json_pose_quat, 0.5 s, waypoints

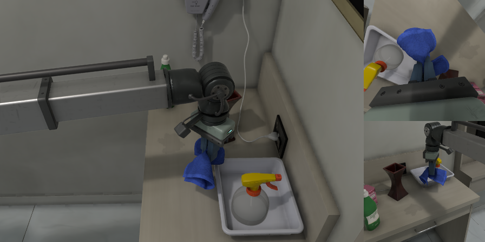R 531 -660 812, 0 0 -100, 26 97 0, 7. Camera -28 -860 1444, 67 33 -66, 45 -89 1
{"arm": {"position": [0.531, -0.660, 0.812], "rotation": [0.001, 0.132, 0.991, 0.001], "gripper": 0.007}}

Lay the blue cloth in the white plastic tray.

{"arm": {"position": [0.528, -0.665, 0.814], "rotation": [0.001, 0.144, 0.990, 0.001]}}
